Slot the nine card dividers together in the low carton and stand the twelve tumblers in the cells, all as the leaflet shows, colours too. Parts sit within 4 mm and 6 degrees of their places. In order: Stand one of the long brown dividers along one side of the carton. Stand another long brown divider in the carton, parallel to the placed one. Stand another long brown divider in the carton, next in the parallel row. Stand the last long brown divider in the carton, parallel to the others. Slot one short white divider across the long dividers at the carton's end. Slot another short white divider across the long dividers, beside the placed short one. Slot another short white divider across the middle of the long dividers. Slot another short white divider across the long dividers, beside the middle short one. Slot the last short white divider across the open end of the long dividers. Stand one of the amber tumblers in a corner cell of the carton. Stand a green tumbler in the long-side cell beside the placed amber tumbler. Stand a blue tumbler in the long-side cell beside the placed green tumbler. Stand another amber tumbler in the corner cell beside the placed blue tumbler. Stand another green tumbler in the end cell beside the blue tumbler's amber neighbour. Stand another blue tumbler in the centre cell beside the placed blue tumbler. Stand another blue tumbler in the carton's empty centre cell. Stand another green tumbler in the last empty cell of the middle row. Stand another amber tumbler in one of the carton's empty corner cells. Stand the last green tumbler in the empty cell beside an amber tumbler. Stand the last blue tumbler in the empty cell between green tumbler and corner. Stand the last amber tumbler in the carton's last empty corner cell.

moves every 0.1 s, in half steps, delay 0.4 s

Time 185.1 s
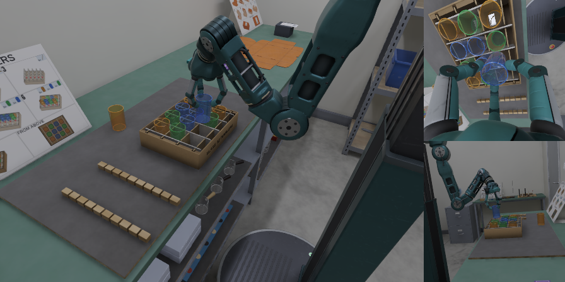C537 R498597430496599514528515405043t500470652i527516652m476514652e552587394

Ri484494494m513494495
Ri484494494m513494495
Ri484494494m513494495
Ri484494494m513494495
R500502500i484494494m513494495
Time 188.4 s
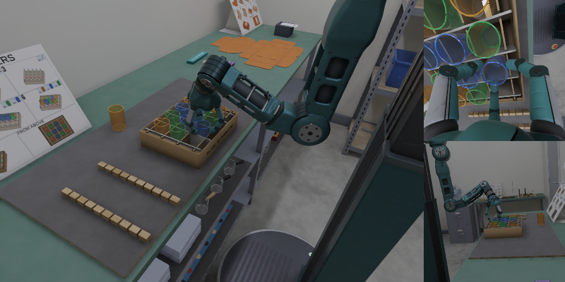C537 R498618428497599512528512405047t500468652i529517653m474515652e564588391

R431470519501494498500m493504500
R406486525500492497500
R393494530498490499500
R390498530499488502500
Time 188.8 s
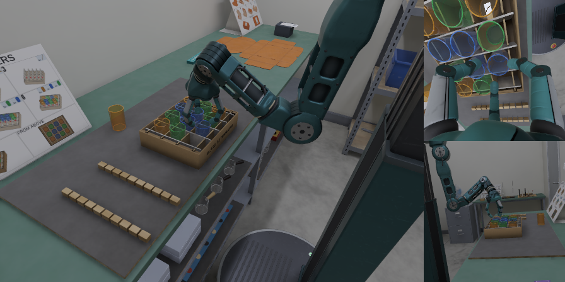C537 R496611428497599512529513405054t500464653i531518653m470517652e559588392

R390500530499486502500
R391500529499486502500
R390498530500486503500
R390500530500486503500
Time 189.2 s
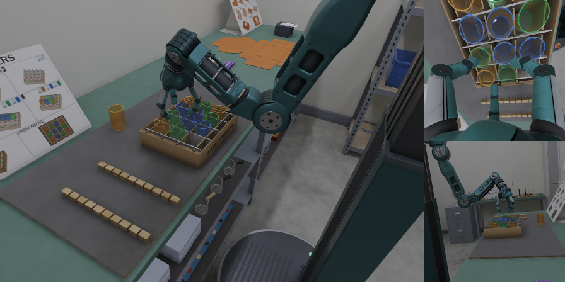C537 R475606434498599512536512407067t500458653i536521653m464521652e541584397

R388500529498486503500
R392502527498488503500
R401508526500490503500
R422518521500492503500
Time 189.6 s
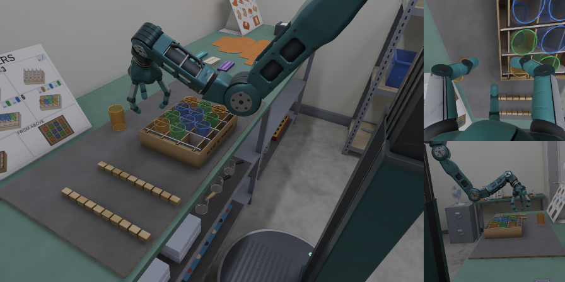C537 R451606440497599511545511411067t500458653i536521653m464521652e523576402

R450524513
R476524505
R492514501
hold
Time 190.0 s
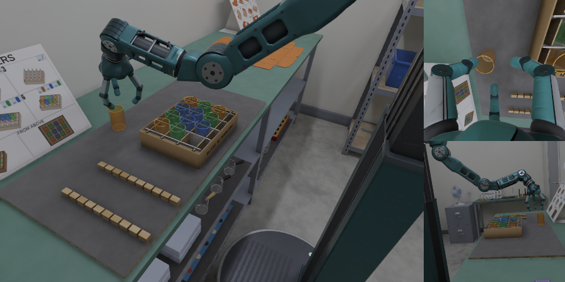C537 R431607445496600509552510415067t500458653i536521653m464521652e506561408

hold
hold
hold
hold
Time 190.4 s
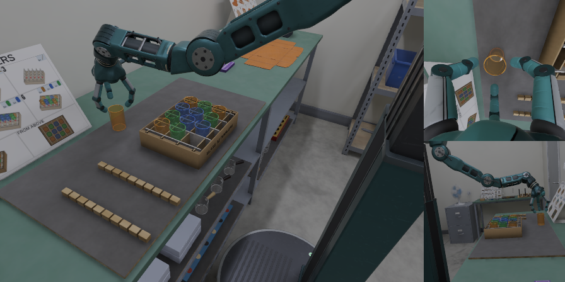C537 R424611447495599509553510416067t500458653i536521653m464521652e500554409

R502518501t500502500i498499500m501499500
R502534501i497498500m503499500
R502534501t500506499i492496499m507496499
R500526500t500504500i496498500m504498500
R500518500t500505500i496497500m504498500
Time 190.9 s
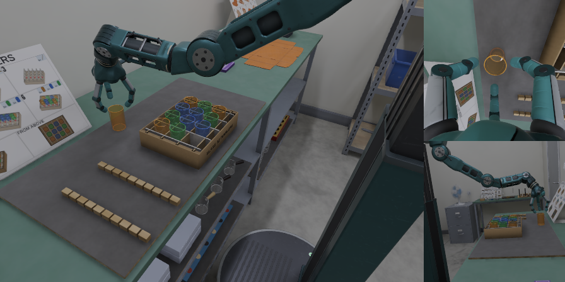C537 R424611447495599509553510416067t500458653i536521653m464521652e500554409

R500512500t500504500i496498500m503498500
Rt500505500m504498500
Rt500505500i496498500m504498500
Rt500504500i496498500m504498500
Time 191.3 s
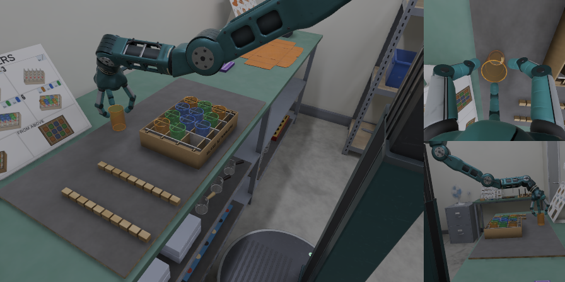C537 R424618447495599509553510416056t500463652i531518652m468518652e500553410

Rt500499500i500500501m504498500
R500498500m504498500
R500480500t500503500i496498499m502499500
R502458501t500508498i491495496m507496497
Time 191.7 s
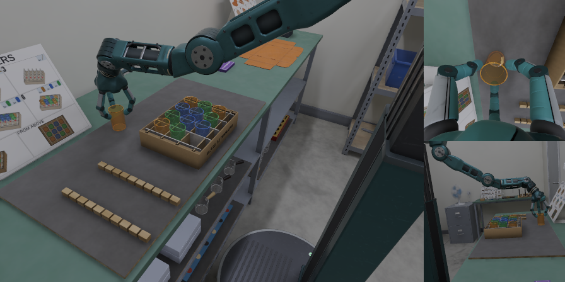C537 R424620447495599509553510416048t500468652i528516652m472516652e499553410

R506434499t500512496i485492494m512493495
R515418494t500512496i485491494m513492494
R544422478500504500500
R572440464500510500500
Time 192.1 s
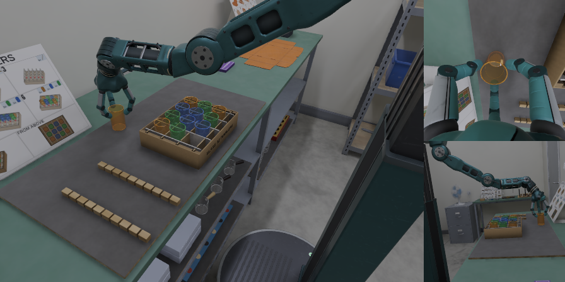C537 R424618447495599509553510416046t500467653i528516653m475515653e500553410

R592464454500512497500
R599480451500514497500
R602492451500514497500
R602498451500514497500
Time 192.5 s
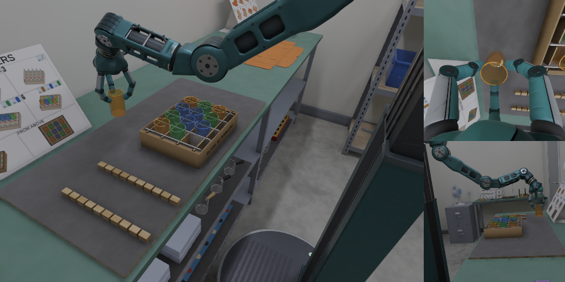C537 R429602446494599509552511415043t500469652i526515652m475514652e504559408

R603500449500516497500
R603502449500516497500
R602502451500514497500
R599502451500514497500
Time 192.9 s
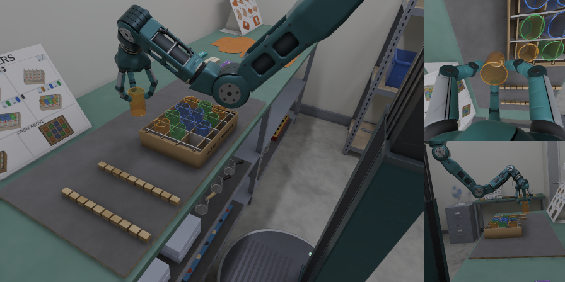C537 R449597436494599510544511411043t500469652i526515652m475514652e517572402

R592502454500510497500
R583502459500506497500
R562500471498504499500i485493495
R542500481i485493495
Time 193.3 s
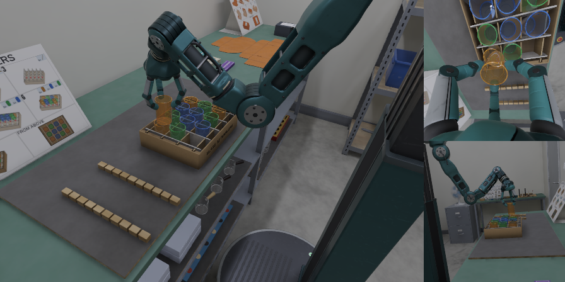C537 R471597425496599511534511407043t500469652i526515652m475514652e532581395

R519502492i485493495
R504502498i485493494
R500502500500500497500i485493494
R500500500i485493494
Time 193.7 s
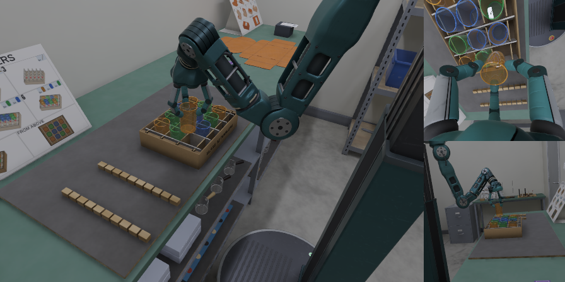C537 R488597416496599511529511405043t500469652i526515652m475514652e545585392

Ri485493494
Ri485494494
Ri485494495
Ri485494495
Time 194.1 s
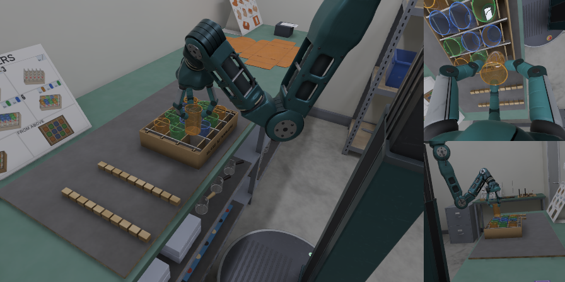C537 R491597415497599510529511405043t500469652i526515652m475514652e546586391

R500502500i485494495m513494495
R500516500501500498500i485494494
R500532500i485494494m512494495
R500542500501500498500i485494494m513494495
R500546500t500512496i485494495m513494495
R500550500i485494495m513494495
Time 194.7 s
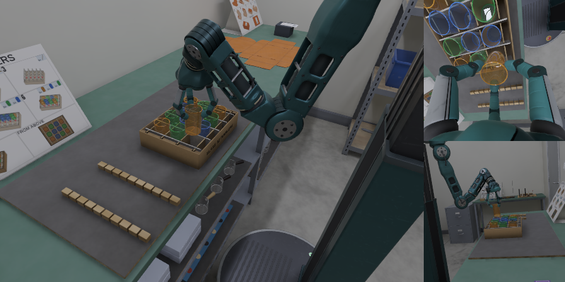C537 R491597415497599510529511405043t500469652i526515652m475514652e546586391

R498552499i485494495m513494495
R500548500i485494495m513494495
R500540500i485494495m513494495
R500530500i485495494m513494495
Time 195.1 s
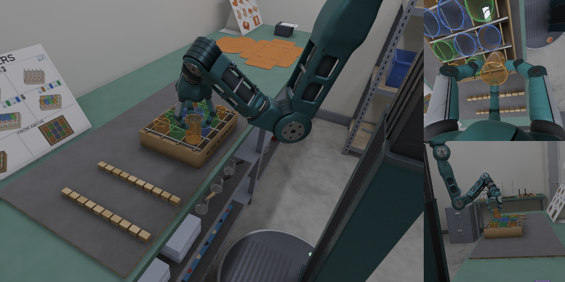C537 R491607415499599511529511405043t500469652i526515652m475514652e551587391

R500520500i485495494m513494495
R500510500i485495495m513494495
Ri485495495m513494495
Ri485495495m513494495
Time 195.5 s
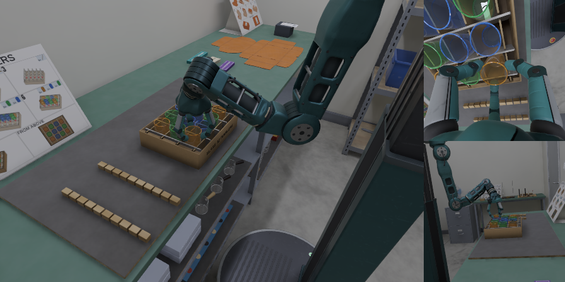C537 R491616415499599511529511405043t500469652i526515653m475514652e557588391

Ri485495495m513494495
Ri485495495m513494495
Ri484495495m513494495
Ri484495495m513494495
Ri484495495m513494495
Rt500509497i488496496m510495496
Rt500503499i496499499m503498499
R500498500t500499500i501500500m499500500
Rt500499500i501501500m499501500
R500494500t500498500i501501500m499501500
R500480500t500498500i502501500m498501500
R500464500t500498500
R497448500t500493500i507504500m493504500
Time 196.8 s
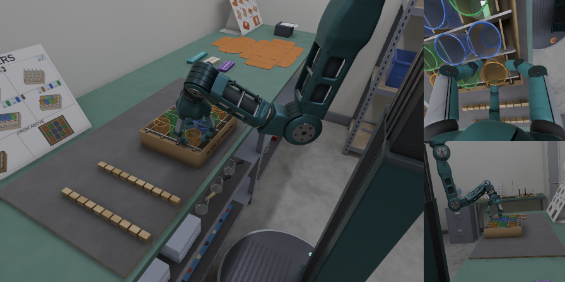C537 R491618415499599511529511405045t500468652i527516653m475515652e558588391

R492436501t500488500i511506500m488507500
R474434508t500483500i514508500m484509501
R456438515t500487500i512507500m486508501
R456450515m491505500
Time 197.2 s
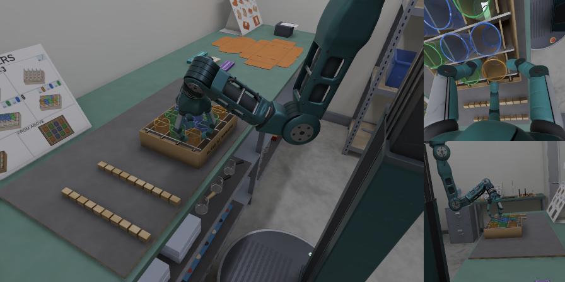C537 R491614415498599511529511405049t500466652i529517653m473516652e556588391

R468466509
R484484505
hold
hold
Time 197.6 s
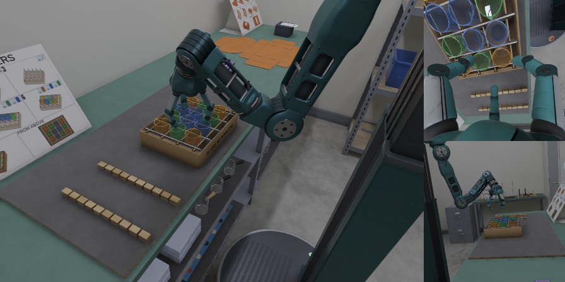C537 R486600417498599511529511405081t500450653i542524653m458524653e544585392

hold
R500500500
hold
hold
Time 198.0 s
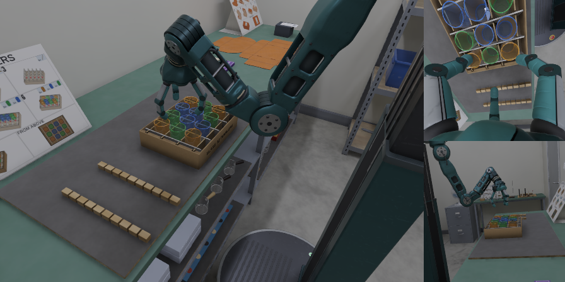C537 R481596418499599511529511405089t500447653i546526653m454527652e537583392

hold
hold
hold
hold
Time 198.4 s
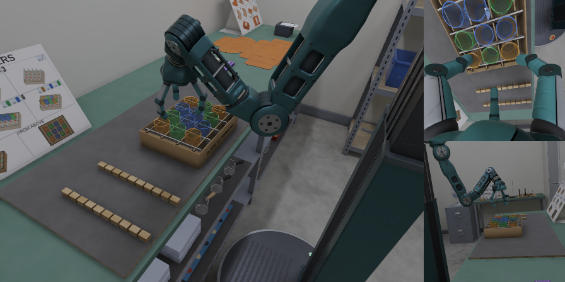C537 R481596418499599511529511405089t500447653i546526653m454527652e537583392

hold
hold
hold
hold
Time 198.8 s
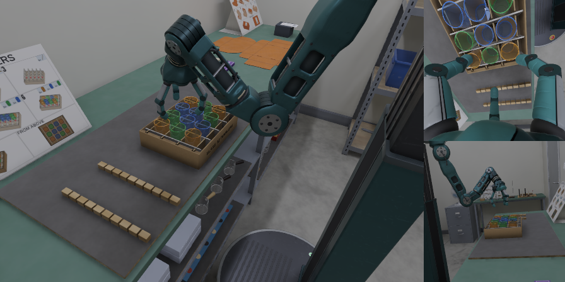C537 R481596418499599511529511405089t500447653i546526653m454527652e537583392

hold
hold
hold
hold
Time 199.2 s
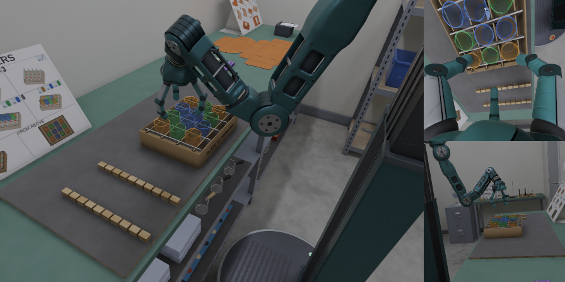C537 R481596418499599511529511405089t500447653i546526653m454527652e537583392

done
